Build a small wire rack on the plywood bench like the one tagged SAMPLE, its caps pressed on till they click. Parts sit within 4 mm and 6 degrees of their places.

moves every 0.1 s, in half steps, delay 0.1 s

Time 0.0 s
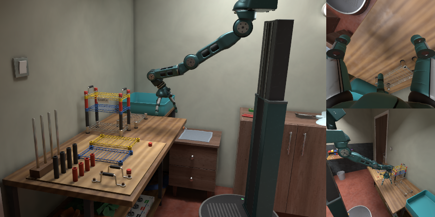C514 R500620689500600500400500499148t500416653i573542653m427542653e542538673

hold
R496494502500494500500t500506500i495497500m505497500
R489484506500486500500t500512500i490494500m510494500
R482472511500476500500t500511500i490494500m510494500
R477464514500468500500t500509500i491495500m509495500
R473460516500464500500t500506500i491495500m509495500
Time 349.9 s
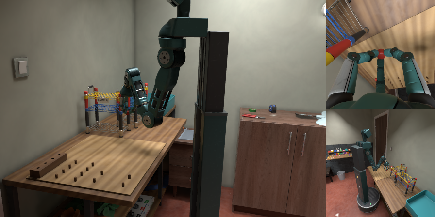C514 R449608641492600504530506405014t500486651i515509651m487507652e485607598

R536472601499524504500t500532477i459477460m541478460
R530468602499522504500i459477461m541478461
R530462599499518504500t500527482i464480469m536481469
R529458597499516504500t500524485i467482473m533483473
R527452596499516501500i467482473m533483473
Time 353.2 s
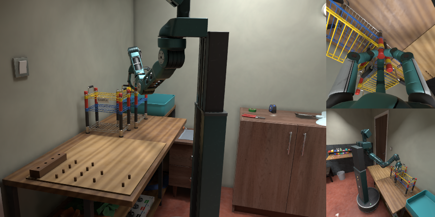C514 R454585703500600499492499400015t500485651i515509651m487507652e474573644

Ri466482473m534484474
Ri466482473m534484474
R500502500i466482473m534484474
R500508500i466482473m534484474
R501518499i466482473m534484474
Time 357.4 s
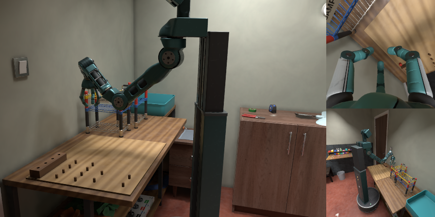C514 R397598631501600506506506400039t500472653i524514652m476514653e446584597

R462562413
R462562413496498499500
R462562413496498499500
R462560413496498502500
R462560413496498502500
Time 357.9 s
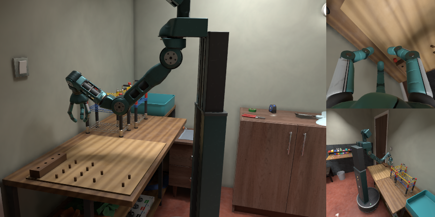C514 R387614608501600504507503400039t500472653i524514652m476514653e447587584

R462560413
R462560413497498500500
R462560416
R466556421496498502500
R474544436
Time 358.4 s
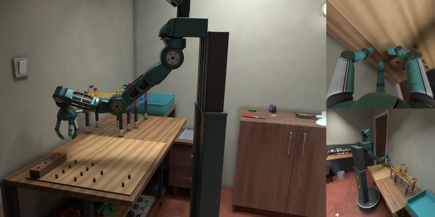C514 R377630585501600501509501400039t500472653i524514652m476514653e443583573

R482530454
R490516478
hold
R500500500
hold
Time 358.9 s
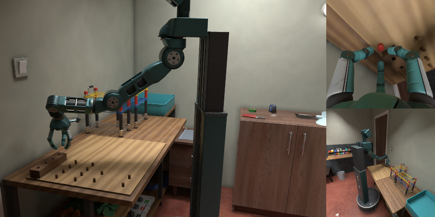C514 R373638574500600500509500400039t500472653i524514652m476514653e440577568

hold
R500502500500510500500t500504500i496498501m504498500
R501506501500520500500t500511496i488493495m513493495
R501512501500520500500t500503500i499499500m502499500
R501518501500516500500t500506498i492496497m507496497
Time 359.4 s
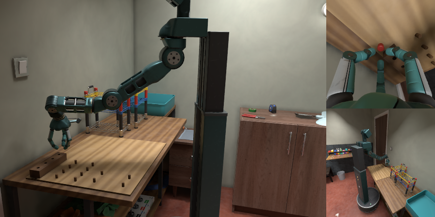C514 R373639575500600500499500400023t500480651i517510650m483510650e438575568

R500524500t500497501i503502502m497502502
R500528500t500498501
R500530500
R499528499
R500520500
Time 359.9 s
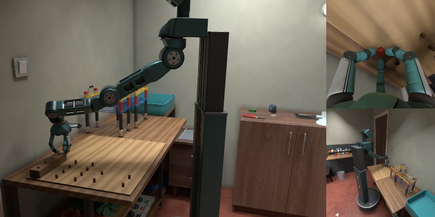C514 R373645575500600500496500400028t500477652i519511652m481511652e436572568

R500510500
R500504500
hold
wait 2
Rt500505500i497498500m504498500
hold
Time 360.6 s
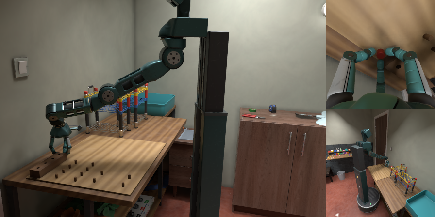C514 R373647574500600500496500400029t500477653i520511652m480511652e435569568

Rt500505500i496498500m504498500
Rt500505500i496498500m504498500
Rt500505500i496498500m504498500
Rt500507497i492496496m508495496
Rt500521487i474485482m526485481
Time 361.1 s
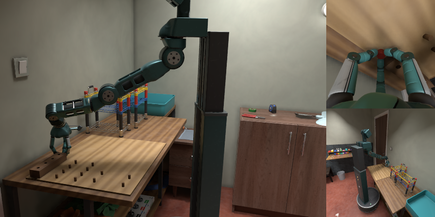C514 R373647575500600500496500400018t500484653i516509653m485509653e435569568

Rt500533476i461478464m539477463
Rt500536472i458476458m542476457
Rt500534474m541476459
hold
hold
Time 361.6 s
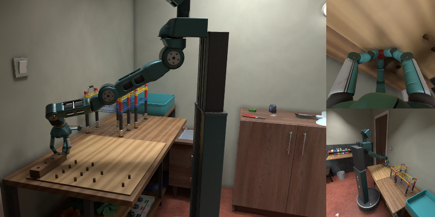C514 R373648574500600500496500400014t500486651i515508651m487508651e435569568

R500476500
R499452501
R502432507
R505424518
R511422542500502500500
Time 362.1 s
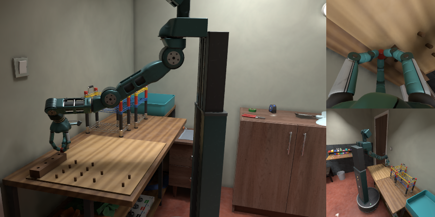C514 R373639575500600500496500400014t500486651i515508651m487508651e437574568

R514424566500504500500
R519432584501504499500
R520440592500504497500
R521448596500506497500
R521450596500506500500
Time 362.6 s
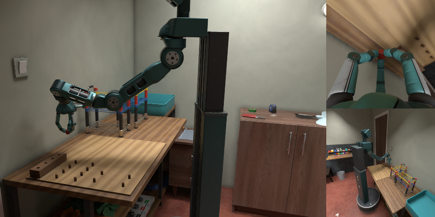C514 R378619595500600500492500400014t500486651i515508651m487508651e440579580

R523452598501506501500
R523452598
R523452598501504499500
R523450598501506499500t500533475i458476458m541478460
R524450596501506499500m541478460
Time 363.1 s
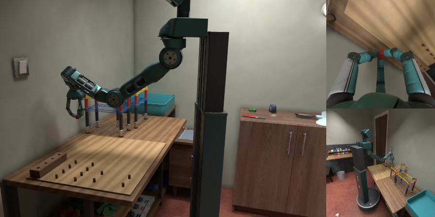C514 R383607618500600500488500401014t500486651i515508651m487508651e440578591

R523446595501506501500m541478460
R525446592m541478460
R527442590500504500500i458477458m541478460
R530442590501506499500i458477458m541478460
R532442590501508499500m541478460
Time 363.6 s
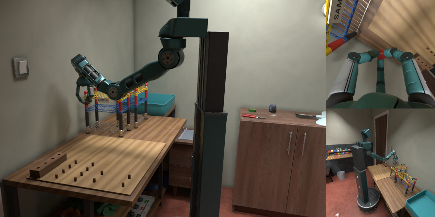C514 R389594642500600500484500401014t500486651i515508651m487508651e439571606

R537450591500506500500i458477458m541478460
R541456592500506500500i458477458m541478460
R544466595500508500500i458477458m541478460
R544476598500508500500m541478460
R546486599500508500500m541478460
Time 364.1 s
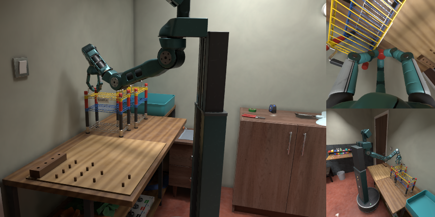C514 R400580670500600500476500403014t500486651i515508651m487508651e442559625

R548492599501508501500m542478460
R548496599501508501500m542478460
R548500599500508500500m542478460
R547502598500508500500i458477457m542479459
R545506591501506501500i458477457m542479460
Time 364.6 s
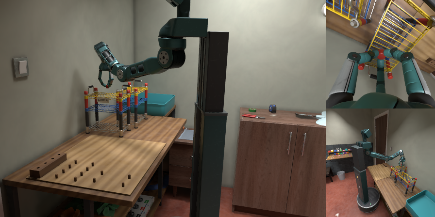C514 R411579693500600499470500405014t500486651i515508651m487508651e448552637

R535506572501506501500i458477457m542479460
R526506549i458477458m542479460
R513502525i458477458m542479460
Rt500533476i458477458m542479460
Ri458477457m542479460
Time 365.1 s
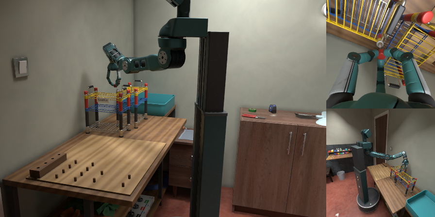C514 R419581710500600499466499406014t500486651i514508651m487508651e454543645

Ri458477457m542479460
Ri458477457m542479460
Ri458477457m542479460
Ri458477457m542479460
Ri458477457m542479460
Ri458477457m542479460
Ri458477457m542479460
R501500501i457477457m542479460
R509504502i457477457m542479460
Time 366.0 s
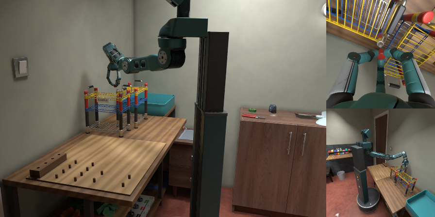C514 R419581710500600500466500406014t500486651i514508651m487508651e454543645

R516506506i457477457m542479460
R516506506i457477457m542479460
R512506505i457477457m542479460
R506508502501500499500i457477457m542479460
R503512500i457477457m542480460
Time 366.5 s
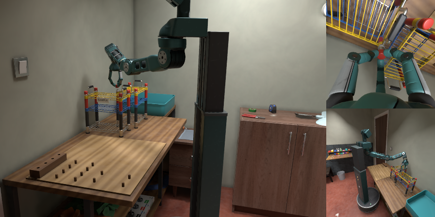C514 R422582711500600500466500406014t500486651i514508651m487508651e455545646

R500514500i457477456m542480460
R500516500i457477456m542480460
Ri457477456m542480460
Ri457477456m542480460
Ri457477456m542480460
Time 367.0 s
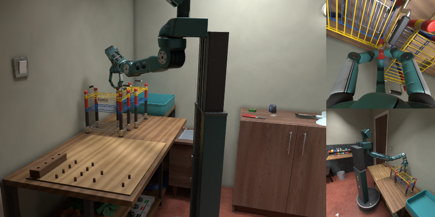C514 R422585711500600500466500406014t500486651i514508651m487508651e456548645

Ri457477456m542480460
R499502499i457477456m542480460
R501510499i457477456m542480460
R501518499i457477456m542480460
R503522500i457477456m542480460
R501530499i458478457m542480460
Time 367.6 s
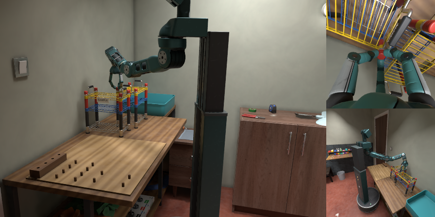C514 R422586711500600501466501406014t500486651i514508651m487508651e456548645

R500538500i458478457m542480460
R500542500t500534474i459476461
R500542500
hold
hold
R499518499t500519489i476486484m524486484
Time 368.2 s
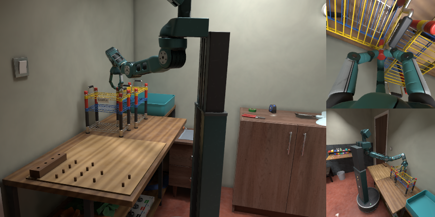C514 R423587711499600502466502406014t500486650i514508650m487508650e456549645

R499498499t500500501i499500500m501500500
R499496501t500499500i500500501m499500500
R499496501t500499500i501500500
Rt500499499i500500499m500500499
R501494499t500498499i501501499m499501499
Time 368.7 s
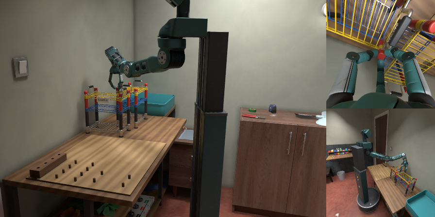C514 R423586711500600500466500406020t500483652i517510651m484509651e456548645

R500476500t500490500i508504500m492505500
R499454499t500483501i514508501m485509501
R494434489t500480501i517510501m483510501
R486426474t500481501i517510501m483510501
R470430449t500482501i517510501m484509501
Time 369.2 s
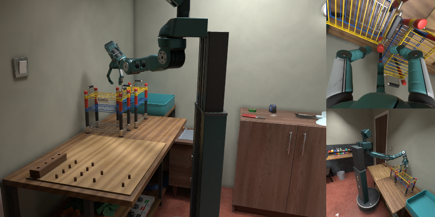C514 R422576710500600500466501406055t500464652i531518652m469518652e455544646

R459444426t500483500i516509500m484509500
R449464412t500487500i512507500m487507500
R448478411
R456488426t500496500
R469494448497500500500
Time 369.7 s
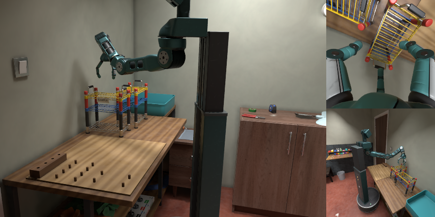C514 R410564690500600501466501406098t500443653i550529653m450529652e446544638

R486498474
hold
hold
hold
hold
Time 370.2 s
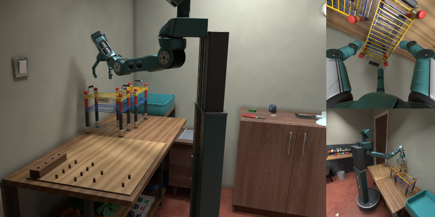C514 R408564685500600500466500406100t500442653i550529653m450529652e443544634

hold
hold
hold
hold
hold
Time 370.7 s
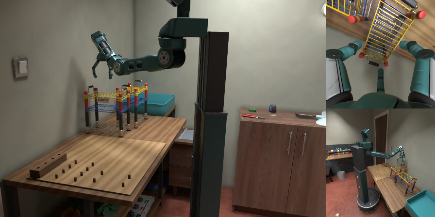C514 R408564685500600500466500406100t500442653i550529653m450529652e443544634

hold
hold
hold
hold
hold
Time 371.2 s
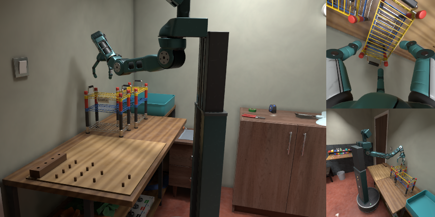C514 R408564685500600500466500406100t500442653i550529653m450529652e443544634

done
